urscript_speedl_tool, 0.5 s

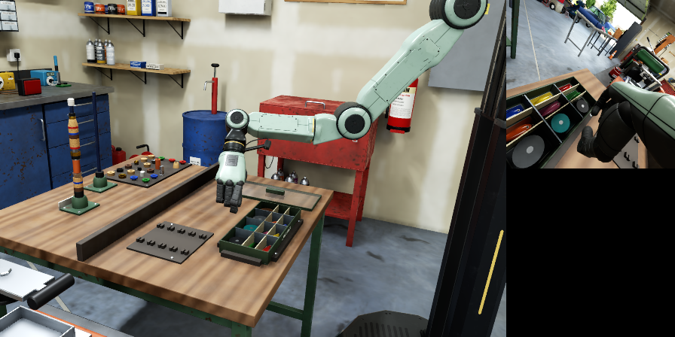R -27 486 1077, 0 100 -4, -9 -4 -99, 15, tips 25 34 130, 23 84 132, 8 52 91, -13 49 80. Base. Camera 562, 2 32 95, 100 -5 0

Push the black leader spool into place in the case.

speedl(in_tool([0.000, 0.000, 0.000, 0.00, 0.00, 0.00]), a=5)
rq_move(184)
set_thumb([0.063, 0.163, -0.086])
set_index([0.024, 0.153, -0.039])
set_middle([-0.003, 0.252, 0.058])
set_ring([-0.021, 0.237, 0.079])
set_base([0.000, 0.000, 0.000])
